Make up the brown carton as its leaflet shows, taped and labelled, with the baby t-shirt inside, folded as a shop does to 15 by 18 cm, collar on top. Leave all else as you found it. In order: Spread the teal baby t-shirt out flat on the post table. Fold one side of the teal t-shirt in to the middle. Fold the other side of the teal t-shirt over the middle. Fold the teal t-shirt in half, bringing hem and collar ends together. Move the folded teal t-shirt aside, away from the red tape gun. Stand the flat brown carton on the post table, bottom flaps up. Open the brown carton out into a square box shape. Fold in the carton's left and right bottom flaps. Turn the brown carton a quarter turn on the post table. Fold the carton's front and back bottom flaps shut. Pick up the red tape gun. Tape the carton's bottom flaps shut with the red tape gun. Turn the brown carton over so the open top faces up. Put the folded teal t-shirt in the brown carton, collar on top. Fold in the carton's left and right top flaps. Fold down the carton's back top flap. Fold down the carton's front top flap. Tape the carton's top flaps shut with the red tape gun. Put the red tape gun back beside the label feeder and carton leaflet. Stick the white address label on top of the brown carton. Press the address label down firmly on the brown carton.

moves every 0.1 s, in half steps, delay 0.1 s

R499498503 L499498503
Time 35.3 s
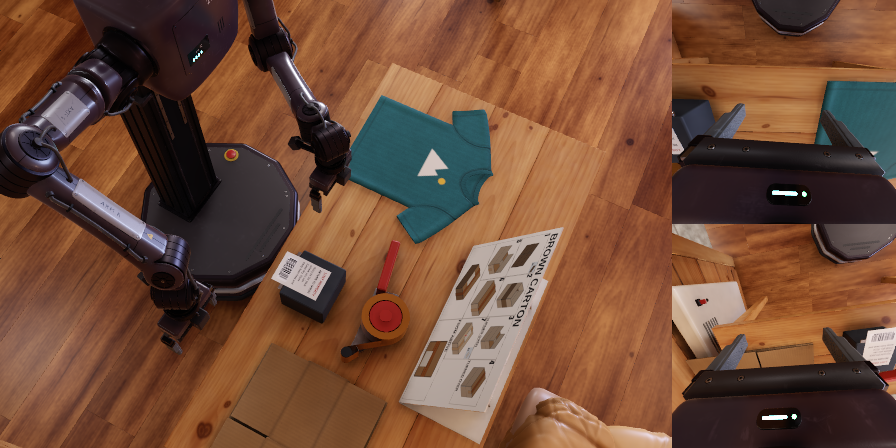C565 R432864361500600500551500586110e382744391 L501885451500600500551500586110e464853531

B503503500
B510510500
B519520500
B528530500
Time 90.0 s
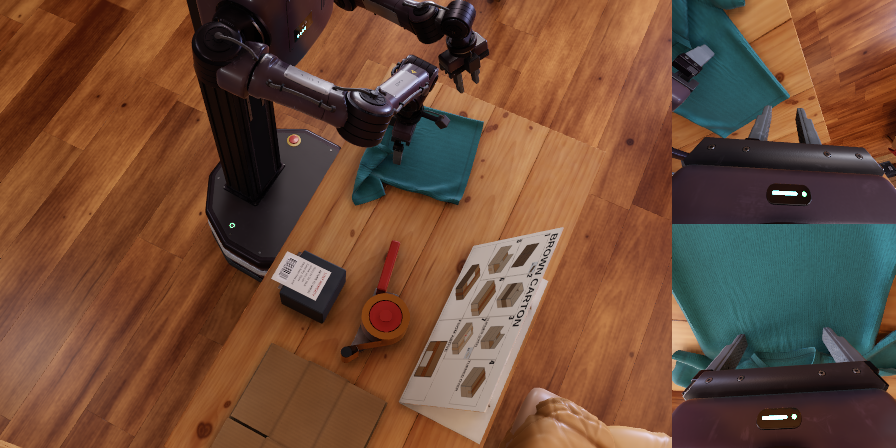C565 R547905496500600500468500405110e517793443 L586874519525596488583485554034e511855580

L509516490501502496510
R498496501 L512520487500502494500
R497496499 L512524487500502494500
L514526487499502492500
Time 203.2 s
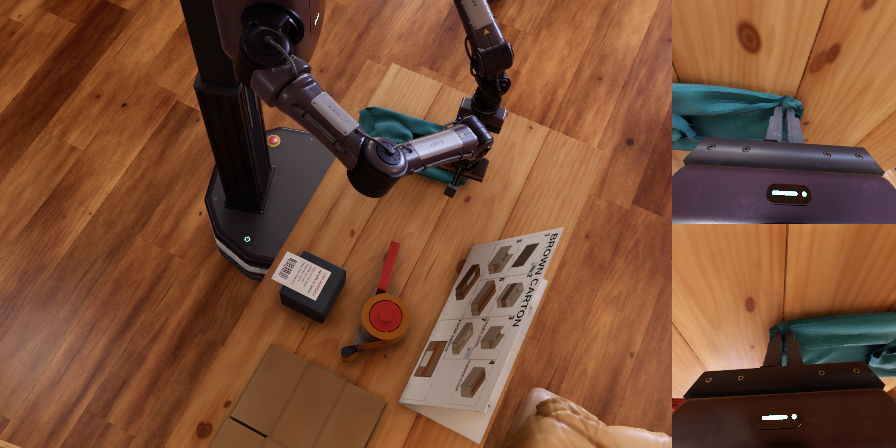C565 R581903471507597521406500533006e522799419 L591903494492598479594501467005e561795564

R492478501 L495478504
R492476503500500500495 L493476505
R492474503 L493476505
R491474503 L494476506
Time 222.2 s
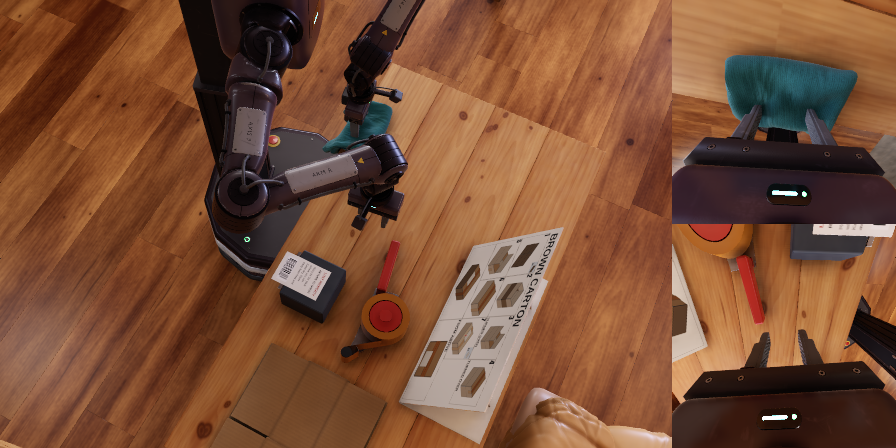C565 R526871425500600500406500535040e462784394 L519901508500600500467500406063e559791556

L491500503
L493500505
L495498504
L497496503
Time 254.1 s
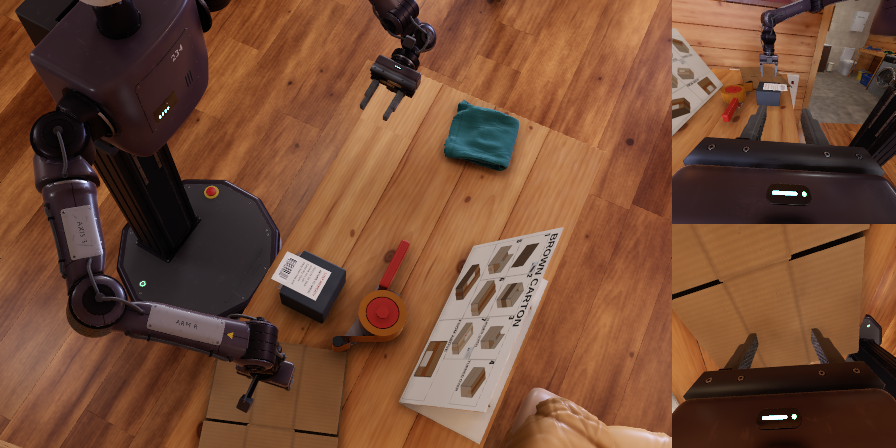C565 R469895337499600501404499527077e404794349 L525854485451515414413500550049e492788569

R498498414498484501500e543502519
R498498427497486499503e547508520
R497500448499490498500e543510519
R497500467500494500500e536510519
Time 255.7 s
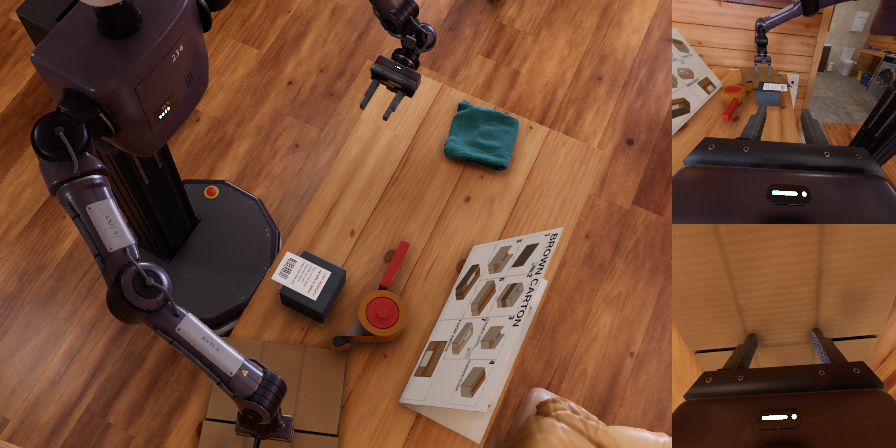C565 R469902313499600501401499513080e419799357 L525854485451515414413500550049e492788569

hold
hold
hold
R494498502
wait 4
R495500504
R495502504
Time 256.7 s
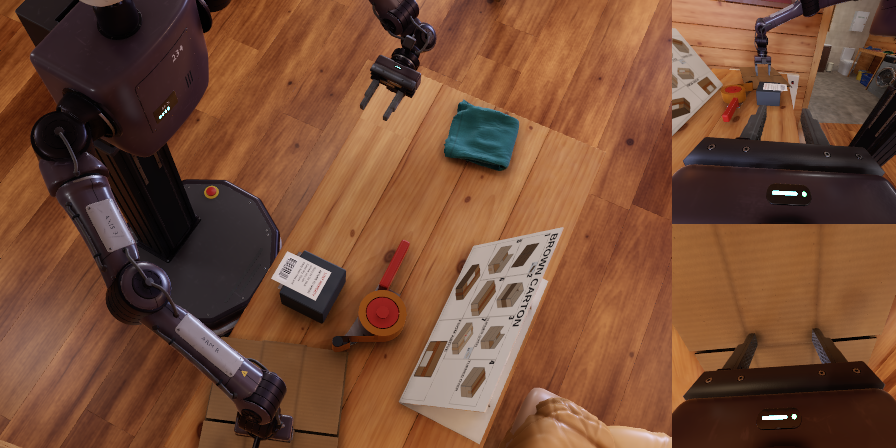C565 R469902313499600501401499513080e418799356 L525854485451515414413500550049e492788569

R494504502
hold
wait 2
R494504502
hold
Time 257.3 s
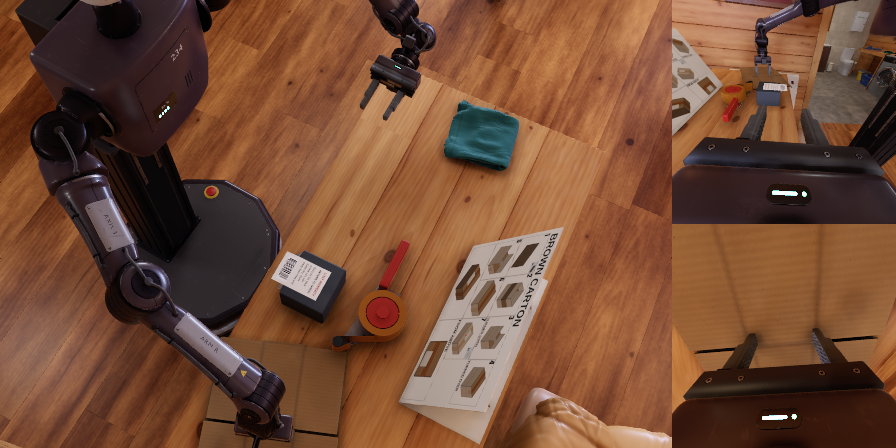C565 R469902313500600501401500513080e418799356 L525854486451515414413500550049e492788568

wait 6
R494502502501498502500
R494502502501494502500
R493504505500490500500
R493504505500486500500
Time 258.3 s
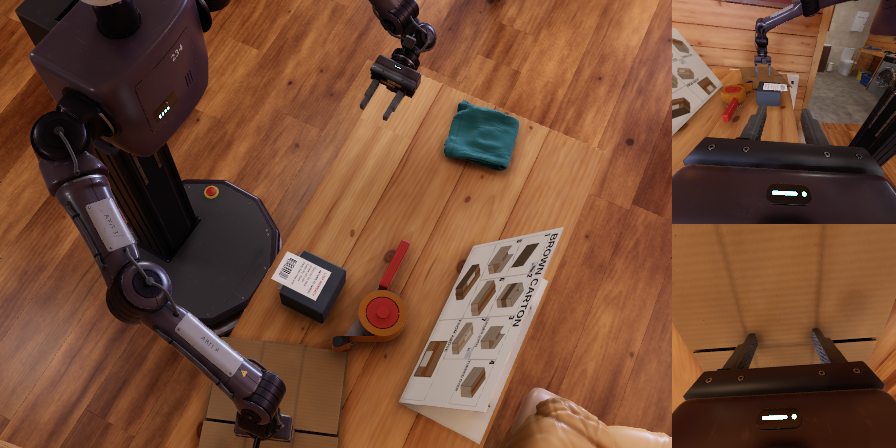C565 R469902313500600500400500509080e418799356 L526854486451515414413500550049e492788568

R492502507501482502500
R491504505501480502500
R489504506501478502500
R489504506501474502500
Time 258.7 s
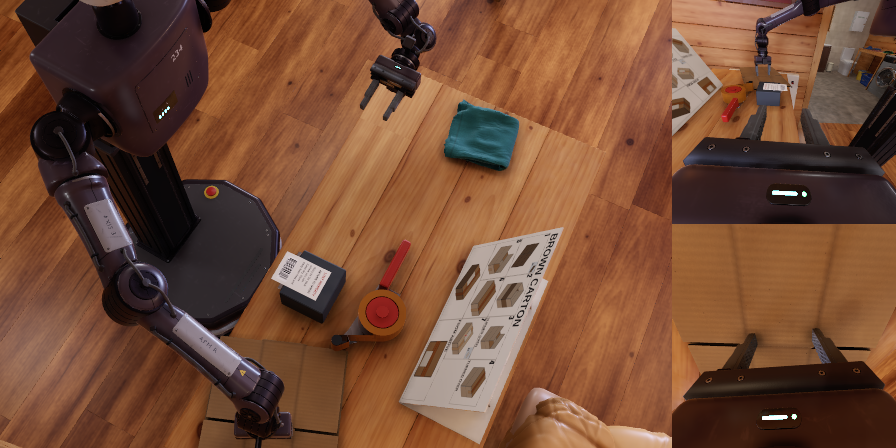C565 R469902313500600500400500495080e417798355 L525854485451515414413500550049e492788569

R487504506501470502500
R488504508501468502500
R487504506501468502500
R487504506501466502500
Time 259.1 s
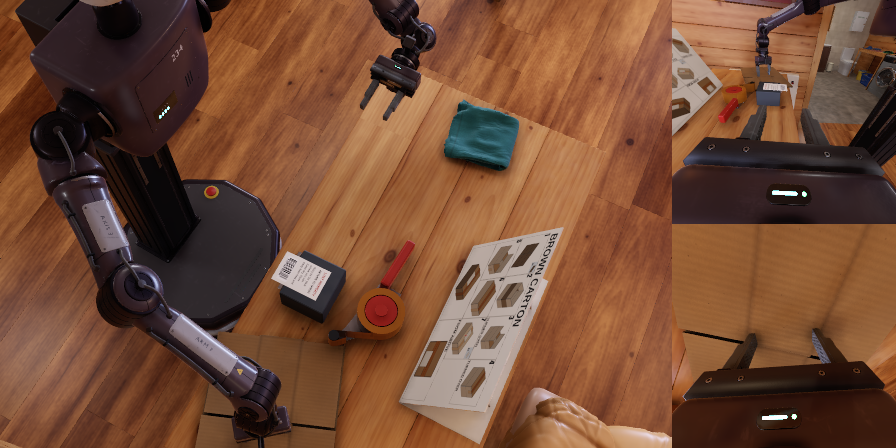C565 R468902314500600500404500473080e415796354 L525854486451515414413500550049e492788569

R487504506501464502500
R487504505501462502500
R487502505501462502500
R487504505501462502500
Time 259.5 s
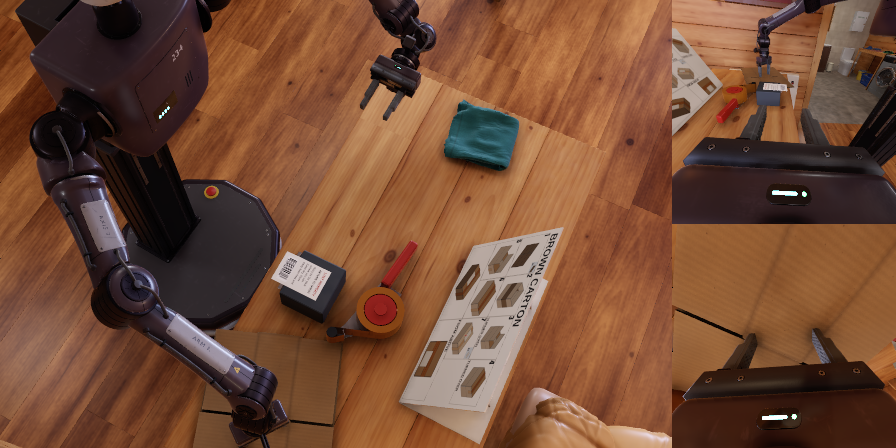C565 R467902314500600500413500451080e414795353 L525854486451515414413500550049e492788569

R489504504501462502500
R487502506501462502500
R487504506501460502500
R489502504501460502500
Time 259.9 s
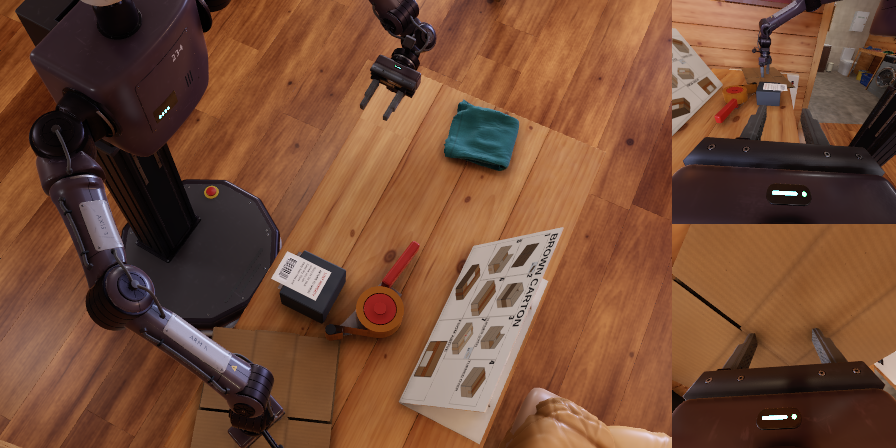C565 R465902315500600500433500426080e413792352 L525854486451515414413500550049e492788569

R489504504501462502500
R489504504501464502500
R489502504501466502500
R489502504500466500500
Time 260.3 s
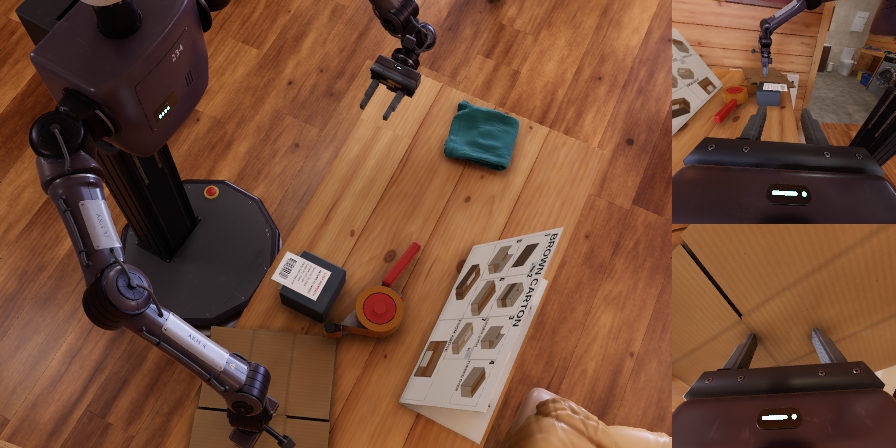C565 R464902315499600500455500411080e412790352 L525854486451515414413500550049e492788569

R491504503500468500500
R492502503500472500500
R492502503501474502500
R492502503501476502500
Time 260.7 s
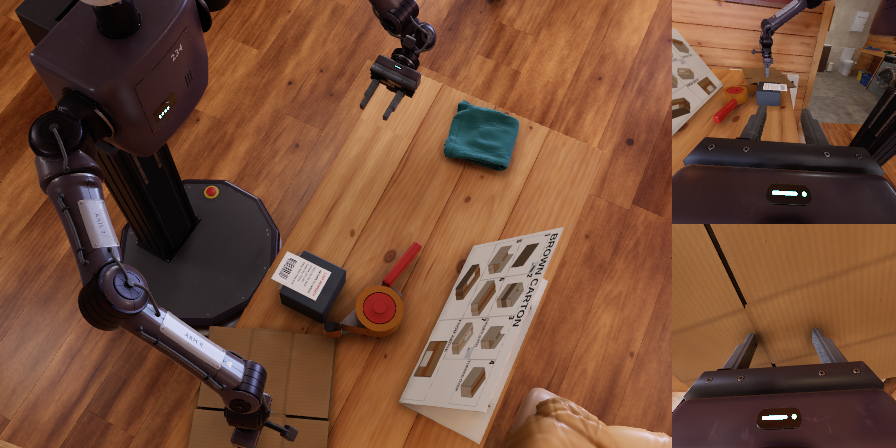C565 R463902316499600500475500403080e412789351 L525854486451515414413500550049e492788569

R494502502500478500500
R494502500500480500500
R492502501500484500500
R494504502500490500500
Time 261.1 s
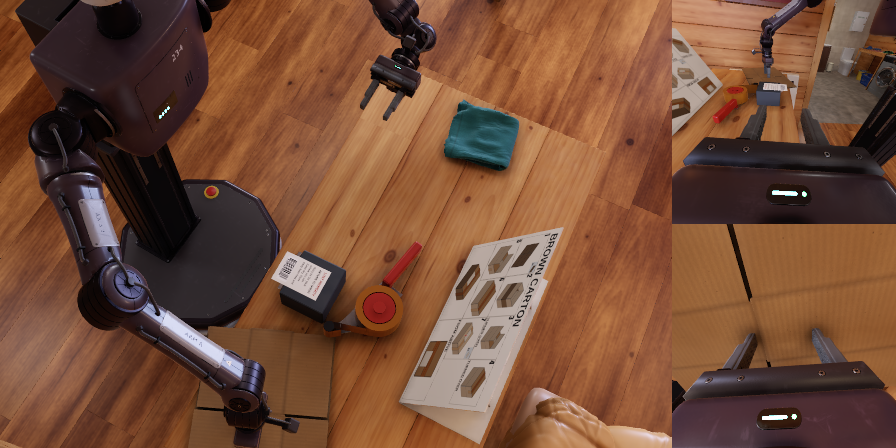C565 R462902316499600500489500401080e411788351 L525854486451515414413500550049e492788569

R494504502500494500500
R494504502501496502500
hold
hold
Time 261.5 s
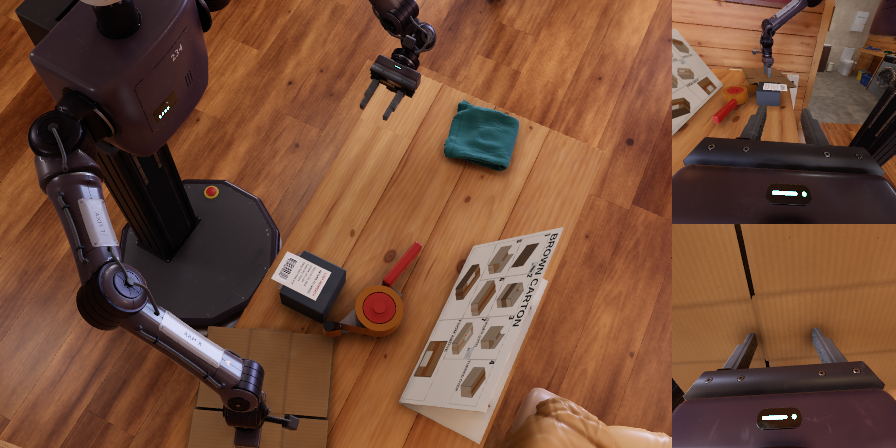C565 R462902316499600500492500400080e411787351 L525854486451515414413500550049e492788569

R496496501500500500500
R494494502
R496486499e496502499
R496478501e493498498
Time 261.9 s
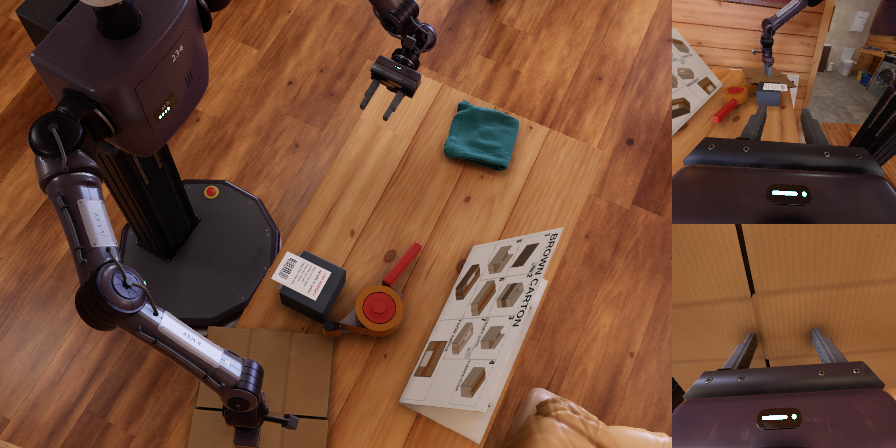C565 R462901316499600500492500400080e410787350 L525854485451515414413500550049e492788569

R494472502e492498494
R494470502e486498496
R495472504e489496498
R494474502e493494498
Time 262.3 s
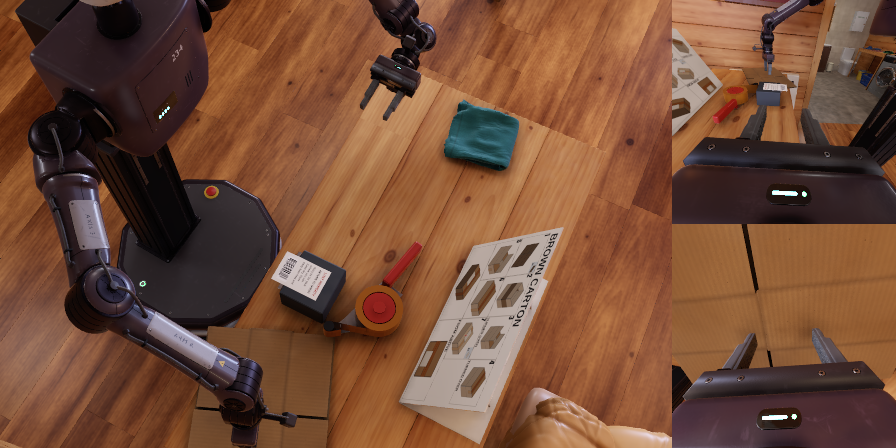C565 R461895317499600500492500400080e406785349 L525854486451515414413500550049e492788569

R494476502e495494498
R493478505500502500496
R492480507502506499500
R492480507501510497494
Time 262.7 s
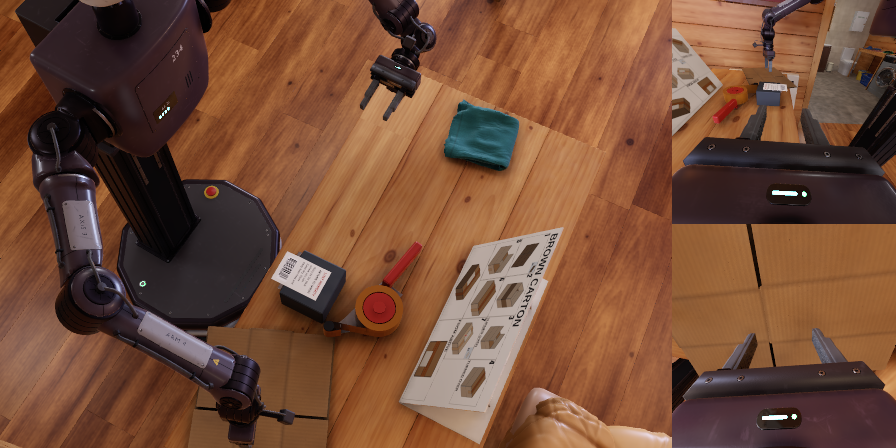C565 R460890317499600500490500400080e403783347 L525854485451515414413500550049e492788569

R490480508503514497500
R486480509504518499500
R487480511503520497497
R487480511503524497495
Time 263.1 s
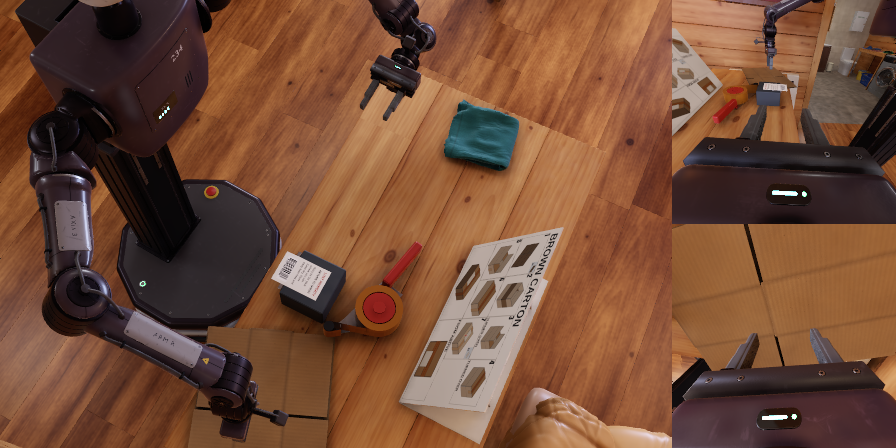C565 R458887319501600502480502402071e399782346 L525854485451515414413500550049e492788569

R483480512505526496500
R484480514504528494500
R482482515504530494500
R483482517505532496495
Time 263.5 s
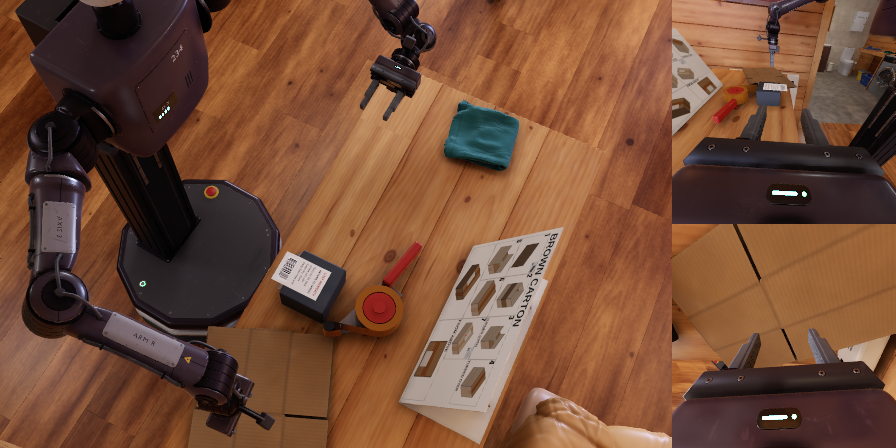C565 R455882322506600505457507410069e388781345 L525854485451515414413500550049e492788569

R483482517505534496500
R483480517506536494500
R481482517506536494500
R481484517505536496495
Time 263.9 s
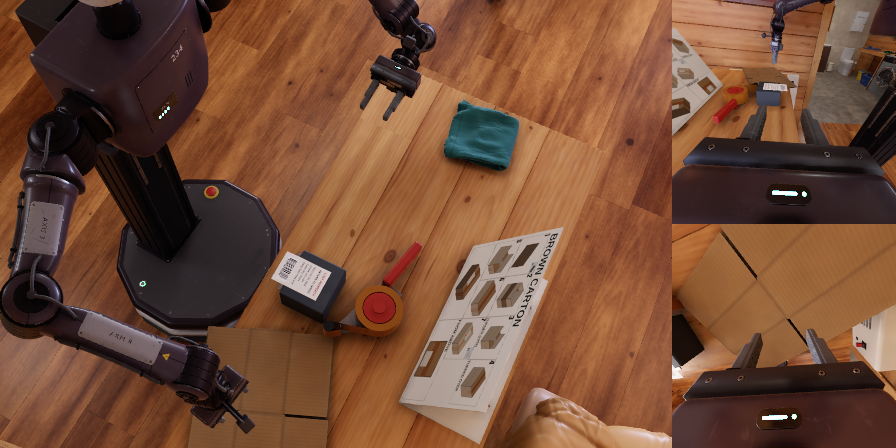C565 R451878325511599506435512425064e378781344 L525854485451515414413500550049e492788569

R481484519507536495500
R481486519506536494500
R481488519504536494500
R479488520504536494496
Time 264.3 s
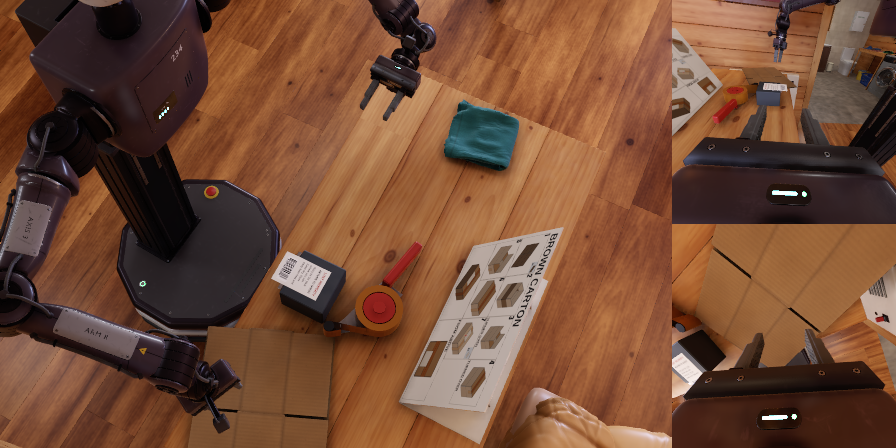C565 R447875329517598506418518446059e369781346 L525854485451515414413500550049e492788569

R479488518506534494500
R479490518507534495497
R481492519505532496500
R481494519504530494500
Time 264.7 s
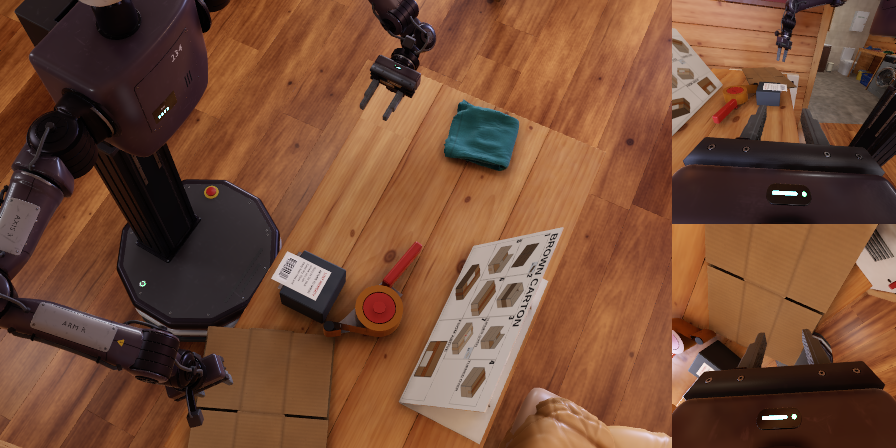C565 R443873333522597505407523470052e360782348 L525854485451515414413500550049e492788568

R481496519504528494500
R481496517504526492497
R483498519502518487500
R482500521500512481500
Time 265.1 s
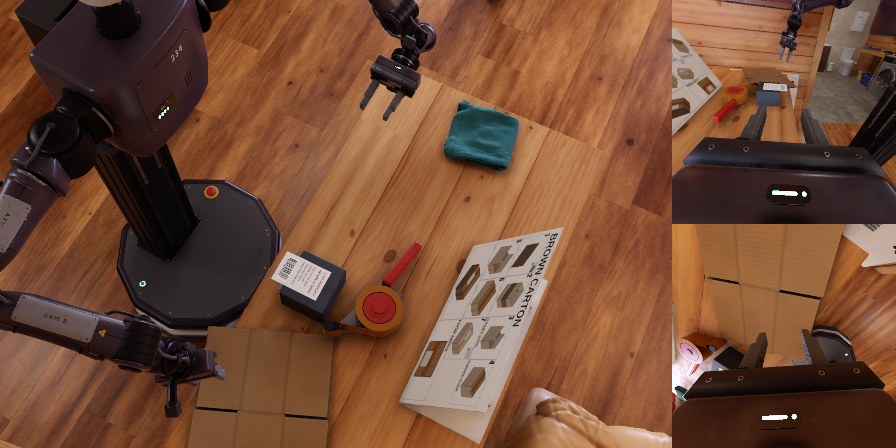C565 R440873337529596503405530488049e350783351 L525854485451515414413500550049e492788568

R481502524500510477500
R483500523500508477500
R489500517
R498498505499502496497
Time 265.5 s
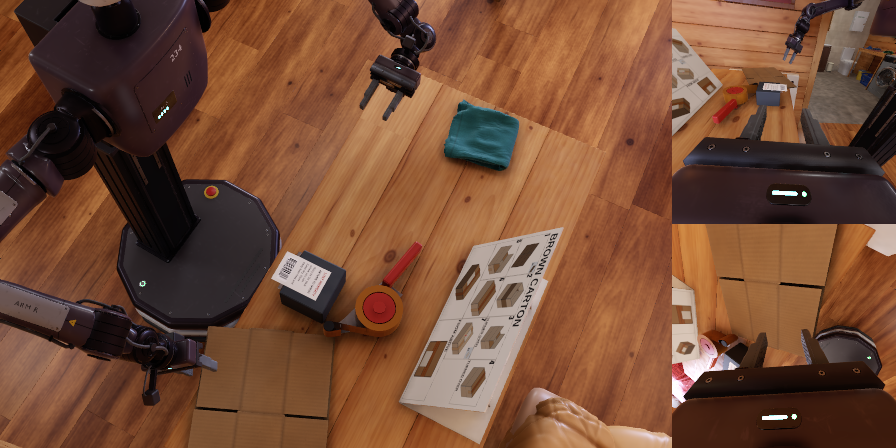C565 R436873342543590501410543494049e339783358 L525854486451515414413500550049e493788568

R500500500499500498497
R500500500500500500497
hold
hold
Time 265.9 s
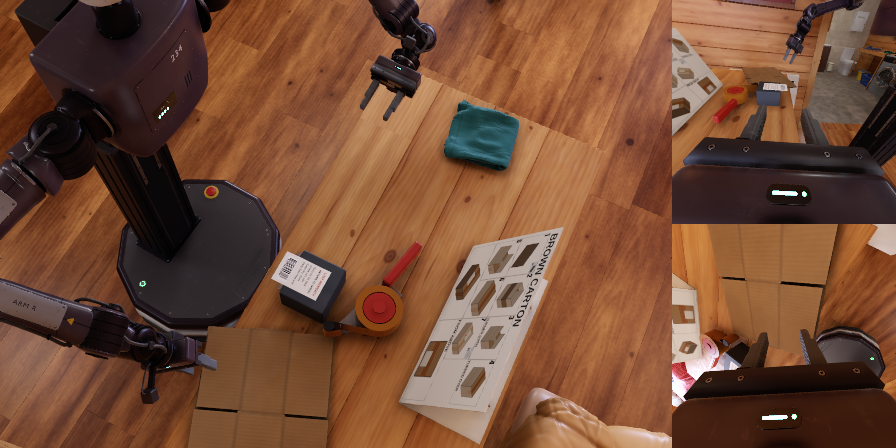C565 R437873341543590500410543494046e339783358 L525854485451515414413500550049e493788568

hold
hold
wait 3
R500500500
hold
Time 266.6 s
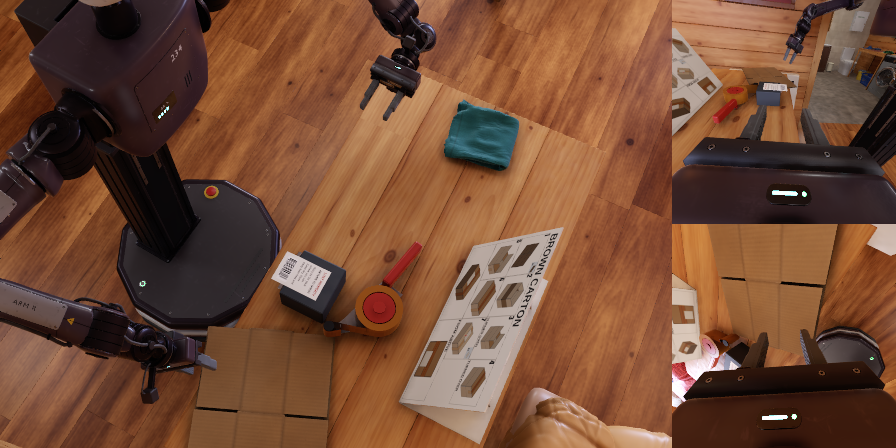C565 R437873341543590500410543494046e339783358 L525854485451515414413500550049e493788568

hold
hold
R489502512500504489500
R481504526500508481497e454506537
R475504532498508477500
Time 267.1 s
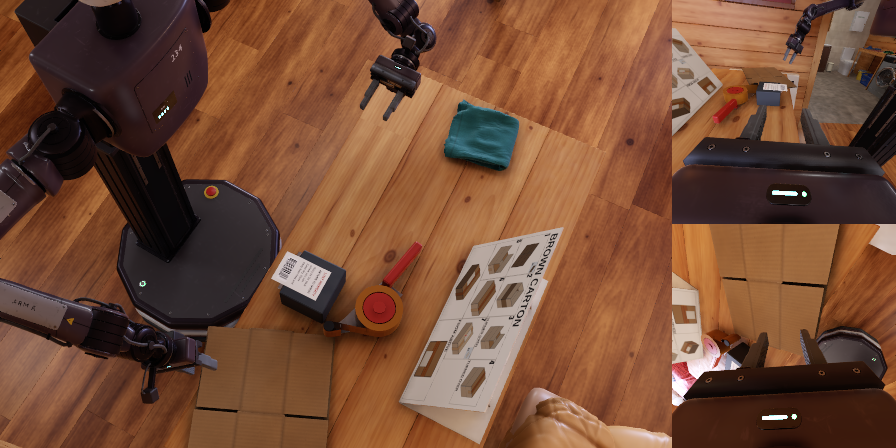C565 R436874343547588500412547496046e334783362 L526854485451515414413500550049e492788568

R480504533498508477500
R480508533499510479500
R481510532499510479500
R481508532500508477500
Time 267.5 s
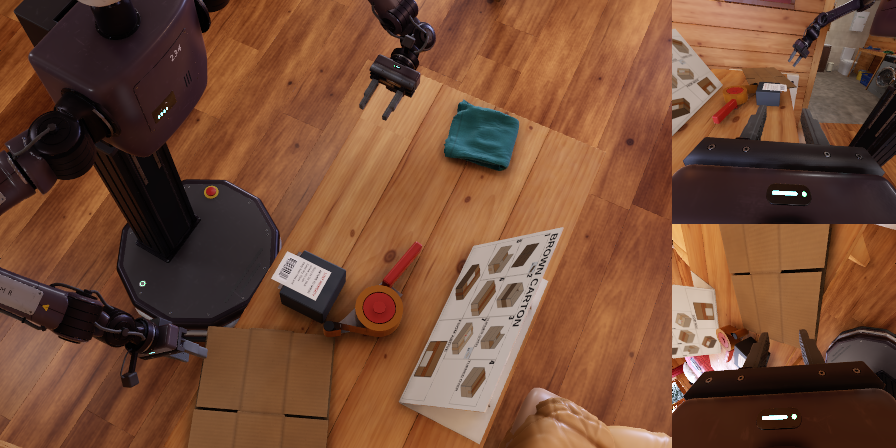C565 R432875350561579495421561501043e324783371 L525854485451515414413500550049e492788568

R480508533500508477496
R481510530499508479500e484486516
R483510529499508479500e499484503
R486510526499508479500e507488491
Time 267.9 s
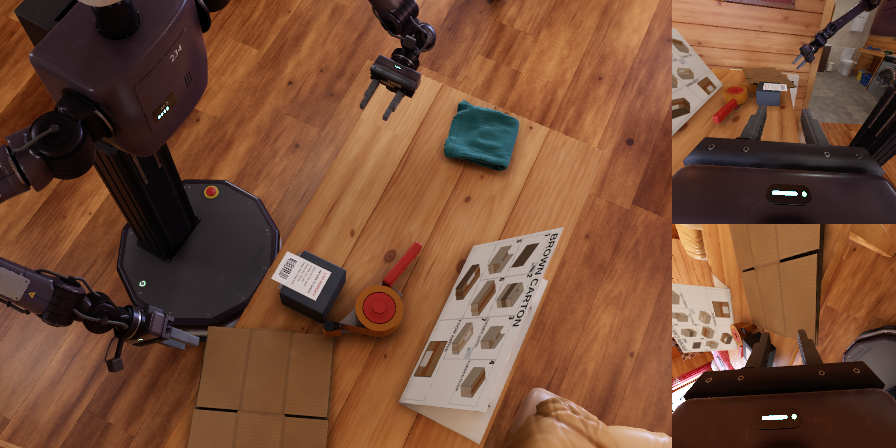C565 R428877356572568490432573505039e321780375 L525854486451515414413500550049e493788568

R487512524500510481497e513494483
R488512521500508481500e522496471
R489512518497508480500e535504456
R490512514497508480500e560508437
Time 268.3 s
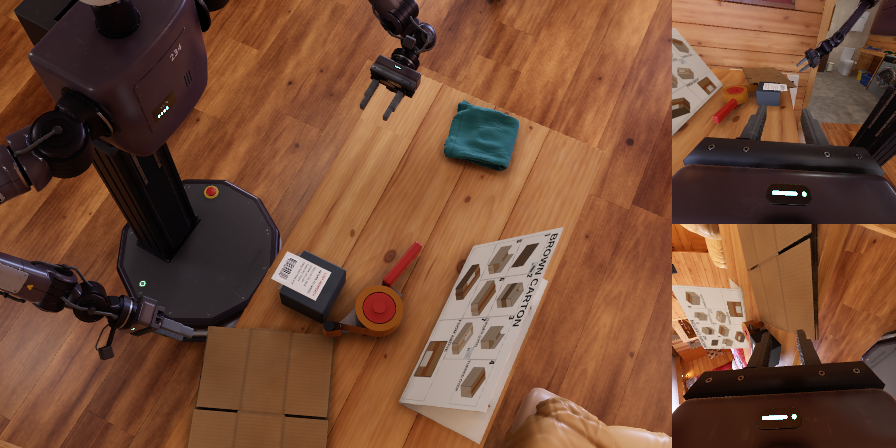C565 R425880362581557486444582509036e326779369 L525854485451515414413500550049e493788568

R494512513498506482500e579518424 L498498501
R498516511498504482500
R499516509495502480500
R497520510495500479500
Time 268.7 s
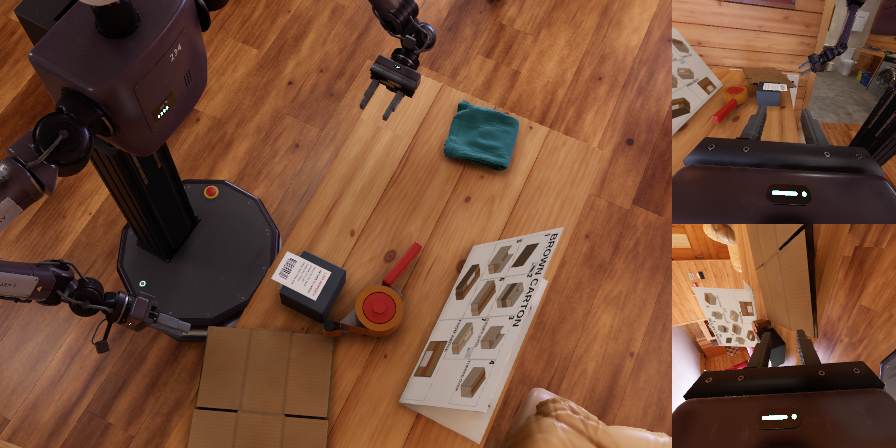C565 R424884364587545482456589510036e344786355 L525854485451515414413500550049e493788568

R497524510495500479500e577580473
R500526511495500479500e562586491
R500526511495502479500e539584508
R500526511495502480500e505570521
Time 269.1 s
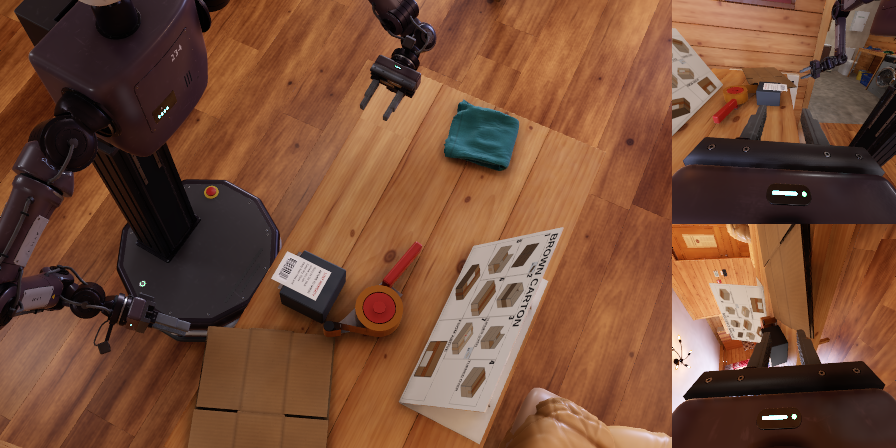C565 R424890367593531481470595506036e357804352 L525854485451515414413500550049e493788568

R497528510496500482500e480560533
R496528506497500484500e469554538
R496528506497500486500e470552542
R498526507497500486500e475550543
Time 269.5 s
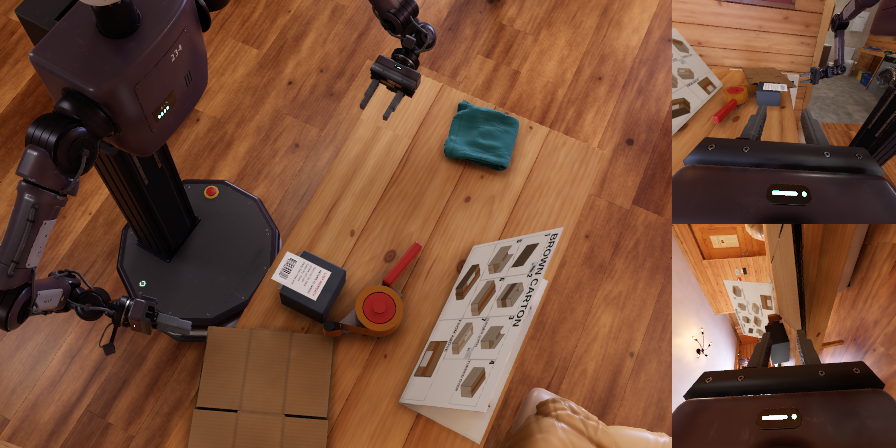C565 R424896368596517480483598504036e352817360 L525854486451515414413500550049e493788568

R498524507498502488500e479546543
R499520503499502490500e483538538
R499516503497500491500e488532534
R501514502497500492500e496526525
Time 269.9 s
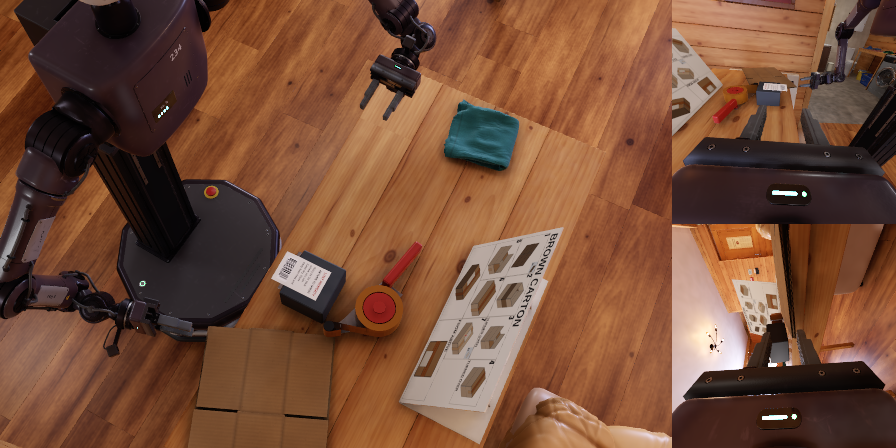C565 R424901369598508479492600502036e348826369 L525854486451515414413500550049e493788568

R504510501498500494500e501522521
R506508500498500494500e500520519
R508508499500500494500e502518518
R509508497501500496500e501516516
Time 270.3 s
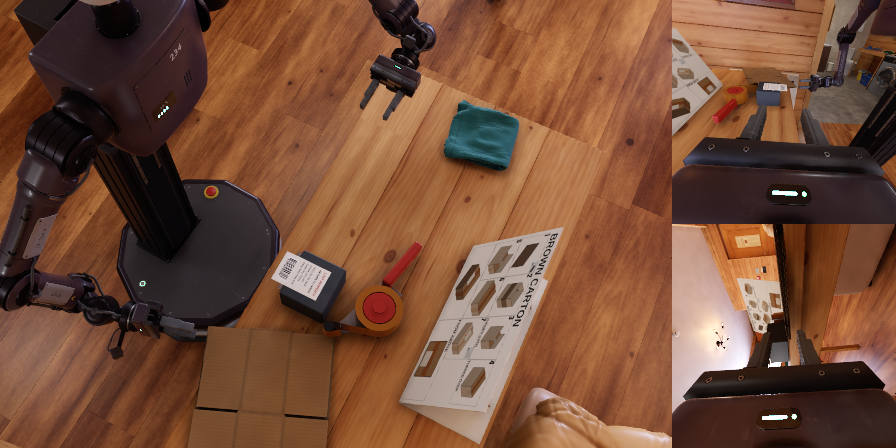C565 R425903370598503480497600501036e348830374 L525854486451515414413500550049e493788568

R509506497499500496500e501512515
R506504498e500510511
R504502499499500498500e498506507
hold
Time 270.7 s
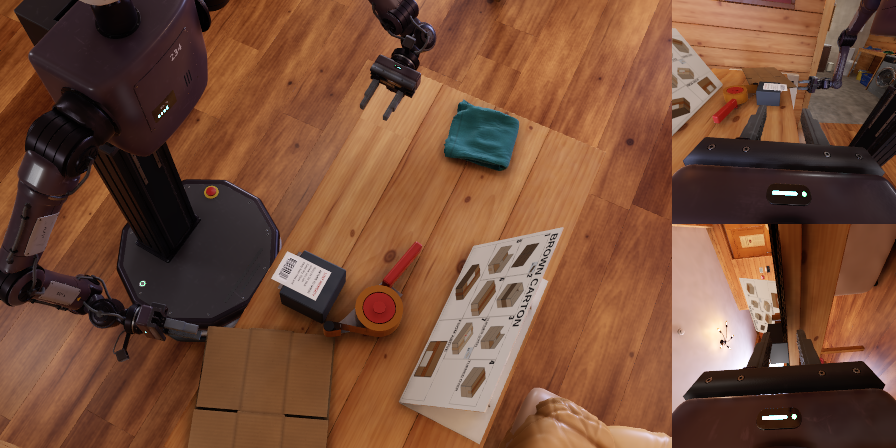C565 R427904369598501480499600500036e348832376 L525854486451515414413500550049e493788568

hold
hold
R504500499500500500497
R508500497500500500495e497502503
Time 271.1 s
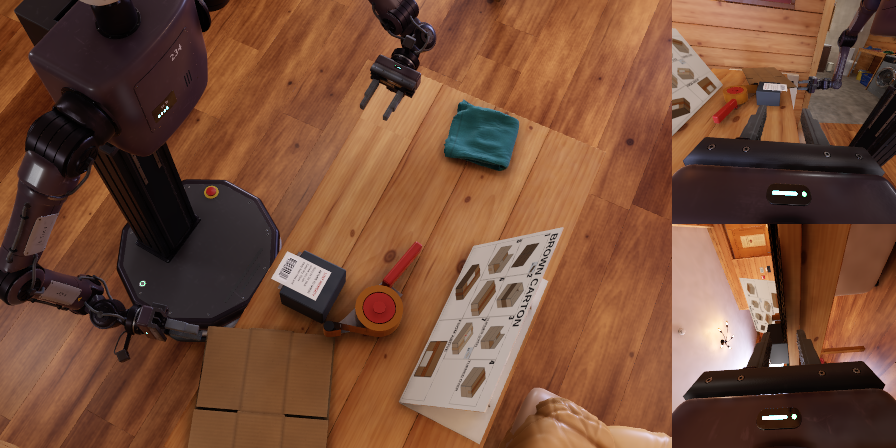C565 R428905369598500480500600500036e348833376 L525854486451515414413500550049e493788568

R513500495e496502506
R518500496e499502503
R524498496e501502502
R526498495500500500496e499502503
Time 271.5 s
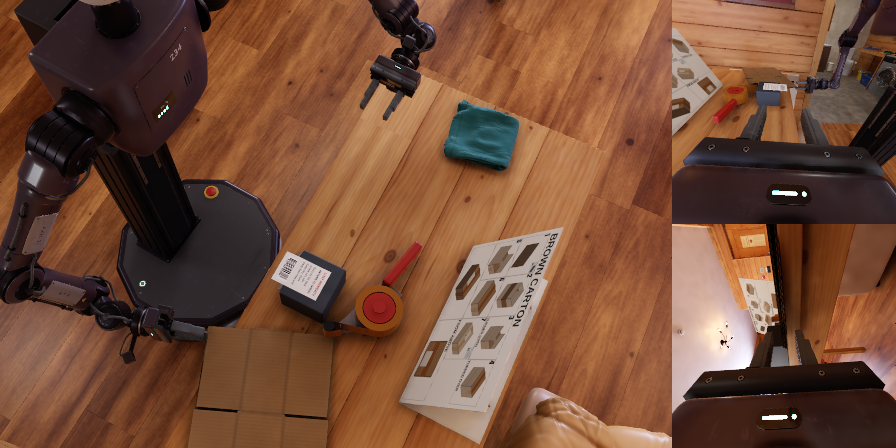C565 R432905368598500479500600500031e347833377 L525854486451515414413500550049e493788568

R526500495e499504504
R525500493e499504504
R525498493
R521500495500500500495
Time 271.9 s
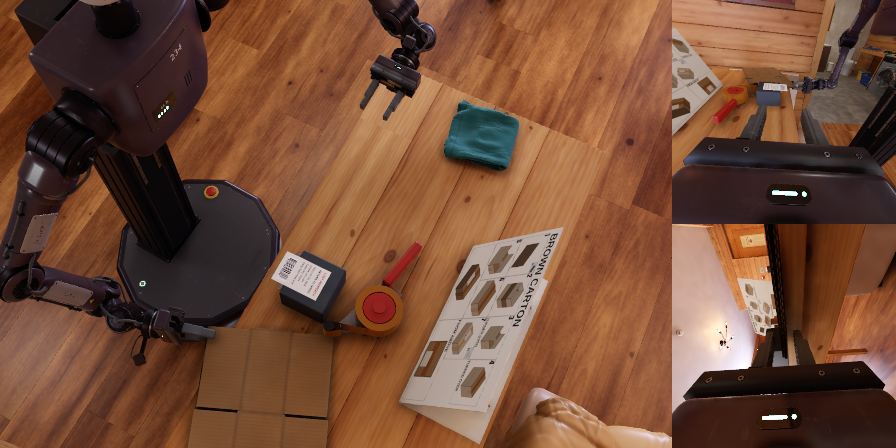C565 R438905367598500479500600500027e347834378 L525854486451515414413500550049e493788568

R516500497
R509500497
hold
hold
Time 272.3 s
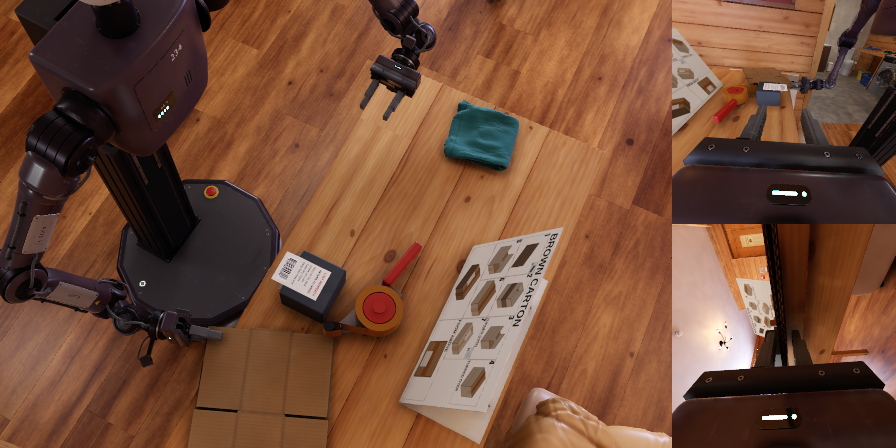C565 R441905366598500479500600500022e348834378 L525854486451515414413500550049e493788568

R498498501
hold
R498500501500500500496
hold
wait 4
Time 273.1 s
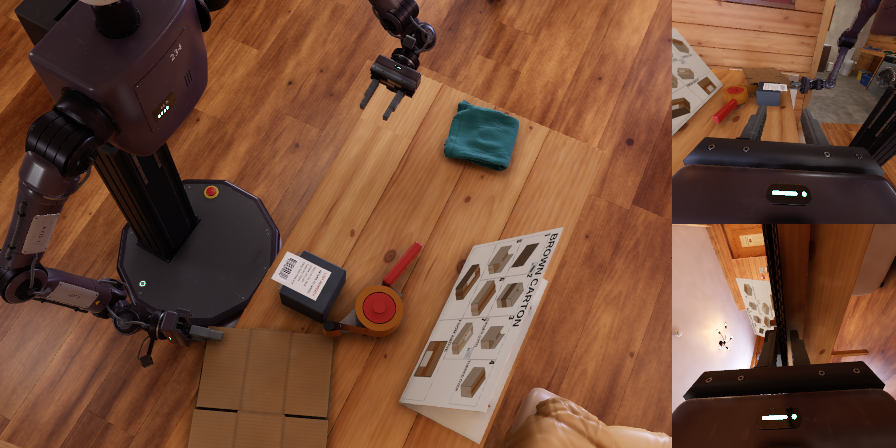C565 R441905366598500479500600500018e348834378 L525854486451515414413500550049e493788568

R498498501502500499495
hold
hold
R497500499500500500497
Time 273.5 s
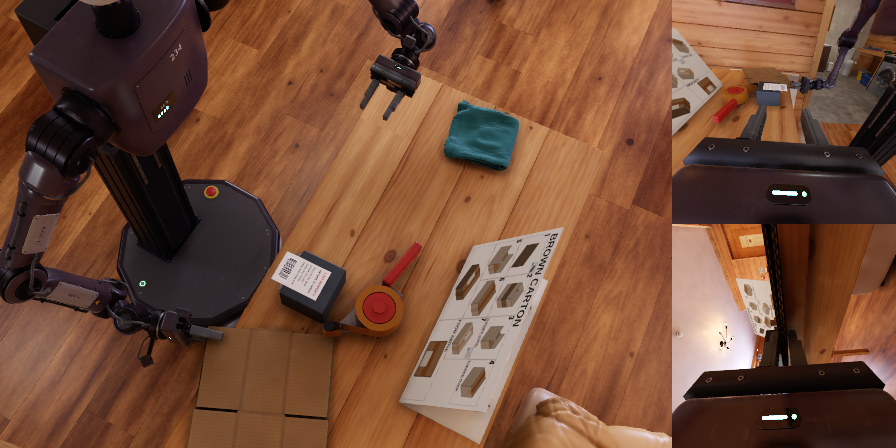C565 R441905366598500479500600501013e348834377 L525854486451515414413500550049e493788568

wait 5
R498500501500500500503
R498500501500500500503
R498500501500500500503
R498500501500500500503
